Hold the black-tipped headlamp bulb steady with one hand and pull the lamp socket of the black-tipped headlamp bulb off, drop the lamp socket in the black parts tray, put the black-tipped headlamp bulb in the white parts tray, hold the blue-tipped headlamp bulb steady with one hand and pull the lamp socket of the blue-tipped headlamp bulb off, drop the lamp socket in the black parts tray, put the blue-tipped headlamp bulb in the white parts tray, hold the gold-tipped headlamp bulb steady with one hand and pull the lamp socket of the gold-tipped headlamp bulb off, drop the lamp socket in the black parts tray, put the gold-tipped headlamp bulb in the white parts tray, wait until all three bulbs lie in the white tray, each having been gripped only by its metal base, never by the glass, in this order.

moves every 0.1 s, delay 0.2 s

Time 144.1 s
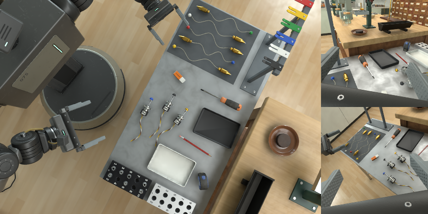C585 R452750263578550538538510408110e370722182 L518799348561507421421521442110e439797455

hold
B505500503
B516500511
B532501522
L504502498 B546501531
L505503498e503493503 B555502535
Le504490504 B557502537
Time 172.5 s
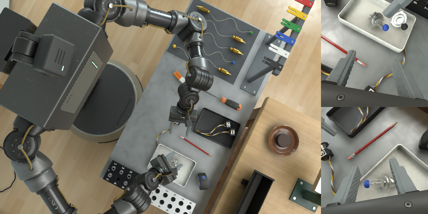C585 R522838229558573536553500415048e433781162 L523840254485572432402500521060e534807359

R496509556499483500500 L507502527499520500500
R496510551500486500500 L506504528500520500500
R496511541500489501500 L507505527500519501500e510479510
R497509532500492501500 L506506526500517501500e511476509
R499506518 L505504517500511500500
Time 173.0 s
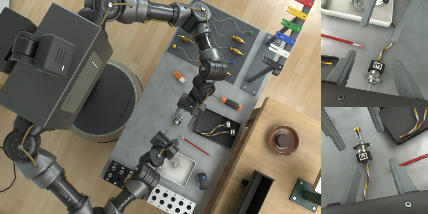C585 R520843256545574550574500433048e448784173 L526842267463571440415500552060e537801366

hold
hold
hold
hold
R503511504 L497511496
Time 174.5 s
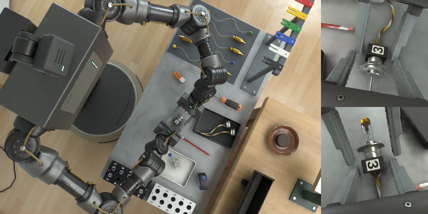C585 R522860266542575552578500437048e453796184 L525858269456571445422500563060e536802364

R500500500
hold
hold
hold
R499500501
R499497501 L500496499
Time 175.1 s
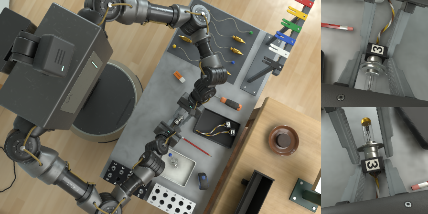C585 R522860266542574552578500437031e453796183 L524858269456571445422500563041e536802364

R499493501500499500500 L500493499
R500490501 L501489499
R499490501 L500489500
R499492501 L500492500
hold
hold
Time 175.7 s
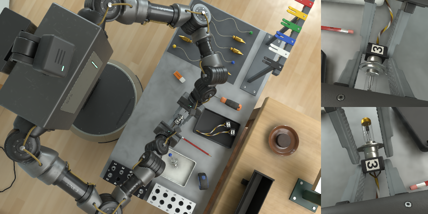C585 R522856266542575552578500437031e454794183 L524855269456571445422500563041e537801365

hold
R498500498
R496501496
R494502494
R493503492
R492503490
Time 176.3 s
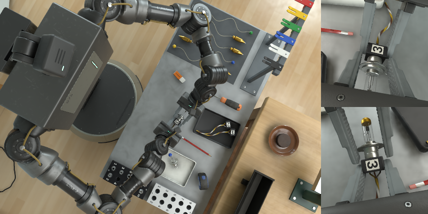C585 R522856266542574552578500437031e454793182 L524854268455571445422500563041e537800365

R491504489 L504499503
R489505486
R487506485
R488505485
R490503488
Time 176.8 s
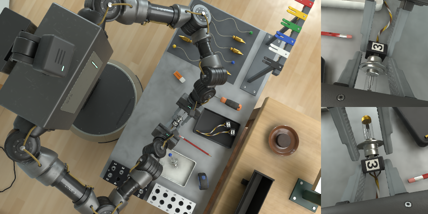C585 R520856263542574553578500438031e451794180 L523854268455570445422500563041e537801364

hold
R497501496
hold
hold
hold
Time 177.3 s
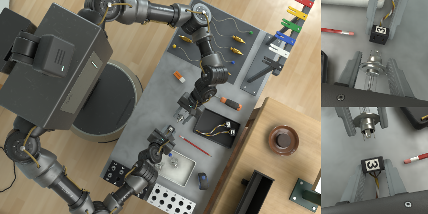C585 R516858258541574552578500438031e446794176 L525854269456571445422500563041e537800365

R504487500 L506492508
R508474499500501500500 L513484517
R515460498500504500500 L520476526
R519456498500508500500 L520475529
R525459497500514499500 L519476526
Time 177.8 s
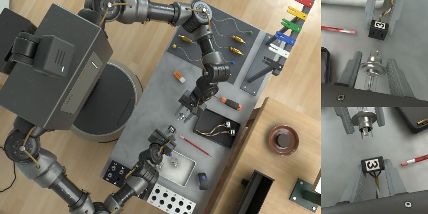C585 R516855258542574552578500437031e447791175 L526852270456571445422500563041e538798367

R529466495500518499500 L515481521
R533477493500521499500 L509489512e503487510
R535484493500521500500 L504496505
R536492493500522499500
R536496493500522499500e521495520
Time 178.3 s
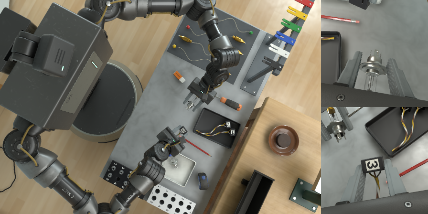C585 R529836255553574541561500421031e455781177 L535841282456571445422500563041e540790376

R536499493500522499500
R535499493500521499500
R534499493499521499500
R534500493499521499500
R535499493500522499500
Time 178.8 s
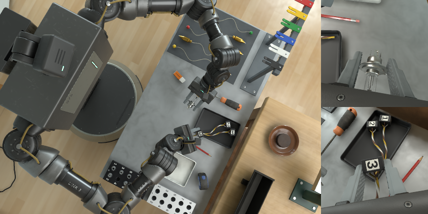C585 R545834253564573522532500405031e465779187 L535841283456571445422500563041e541789377

R534501492500522499500
R534503492500521499500
R534508492499521500500
R533516492500521500500
R530524493500521499500
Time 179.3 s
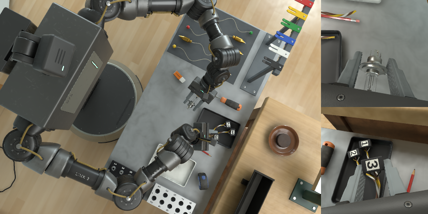C585 R564834249569573496493500400031e475779203 L535841283456571445422500563041e541789377

R522533494499517499500
R515537496499511499500
R508535498
R504528499500502499510
R501517499
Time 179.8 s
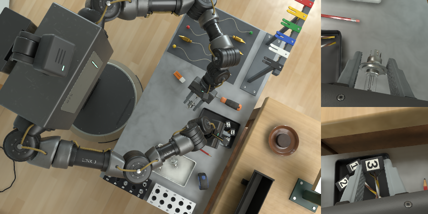C585 R576844246565573476465500406031e481783225 L535841283456571445422500563041e541790377

hold
R500501500
hold
hold
R497488501
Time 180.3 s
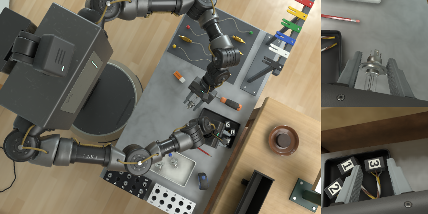C585 R578854245564572474462500407041e481786229 L535841283456571445422500563041e541789377

R493475502
R488461499
R482456493 L499499497
R475461481 L497499486500498500500
R470471468 L495500472500496500500
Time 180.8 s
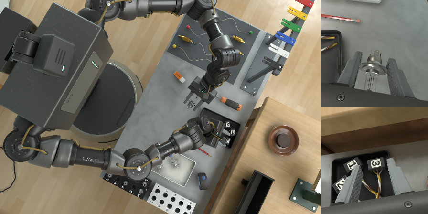C585 R576846246565572474463500407041e481783224 L535841283456571445422500563041e541790377

R467485458 L493500457500493500500
R467494453 L492500446501491500500
R466500452 L491500440501490499500
R467500452 L492500440500489499500
R466501452 L491499439500489499500
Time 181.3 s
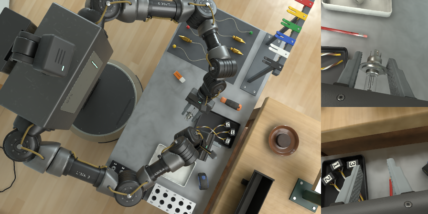C585 R562833231565572474463500407041e473782202 L533841268460571442417499556041e541792366

R466500452 L491500439500488499500
R466500452 L491500438500488499500
R466500452 L492500439500488499500
R466501453 L492499440500488500500
R467500453 L492501440500489500500
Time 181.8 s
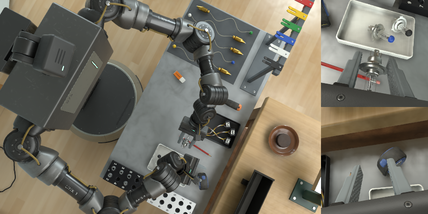C585 R546833208565572474462500407041e457783180 L529842238472572436409500540041e539795342

R469500456 L492510445500490499500
R470500458 L493520453500491499500
R474500464 L495530468500494499500
R480499472 L498534483
R489500484 L500529495
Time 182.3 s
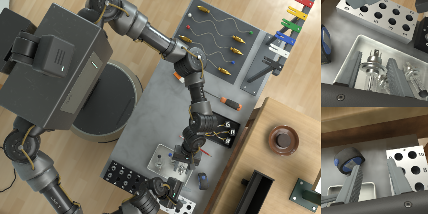C585 R530834186564572474462500407041e436782164 L525845210483572433403499524041e530795318

L501522500500499500510
R500500500 L501512501500499500509
hold
hold
hold
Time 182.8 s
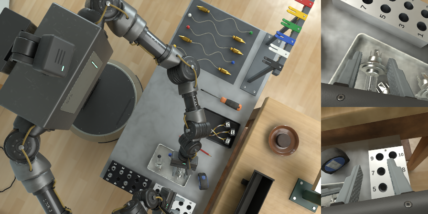C585 R524833178565572474463500407041e427782160 L524857206485572432402500521041e525800313

L501500501
hold
hold
hold
L501490504
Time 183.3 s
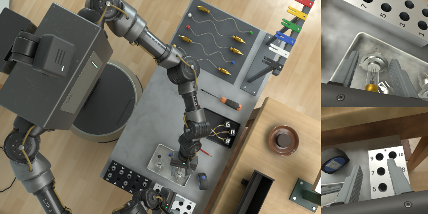C585 R524833178564572474462500407041e427782160 L525857206485572432402500521050e525800313

L502480510
L504470516
L504465520500500500520e515492520
L505460522
L505459523
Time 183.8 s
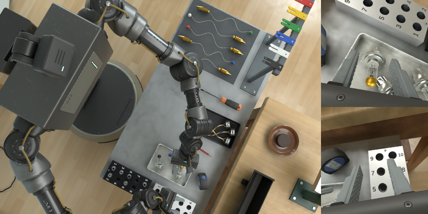C585 R525833178565572474462500407041e427782160 L525851209485572432402500521050e528798318

L505463522
L504468521
L504473518
L503479514
L502488508
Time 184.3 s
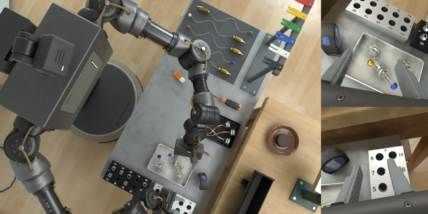C585 R524833178564572474462500407041e427782160 L528833220486572432402500521070e536792327

L500495503
hold
L500500500
hold
hold
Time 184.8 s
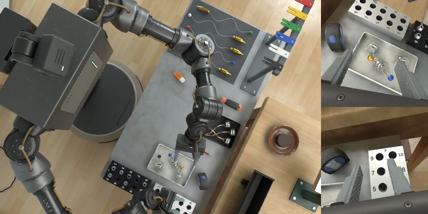C585 R524833178564572474462500407041e427782160 L528827224485572432402500521070e538789330

hold
hold
hold
hold
hold
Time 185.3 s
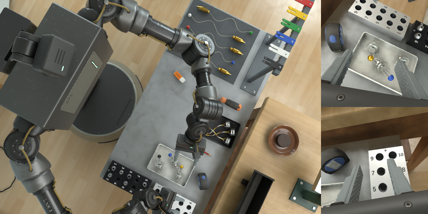C585 R524833178564572474462500407041e427782160 L529827224485572432402500521070e538789330

hold
hold
hold
hold
hold
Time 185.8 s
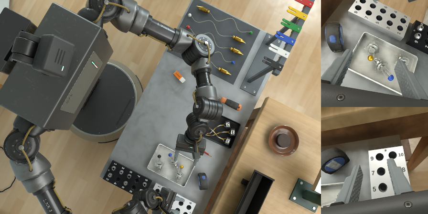C585 R524833178564572474462500407041e427782160 L528827224485572432402500521070e538789330

hold
hold
hold
hold
hold
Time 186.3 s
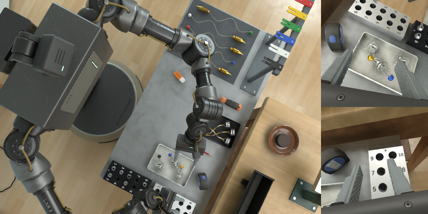C585 R525833178564572474462500407041e427782160 L528827224485572432402500521070e538789330

done
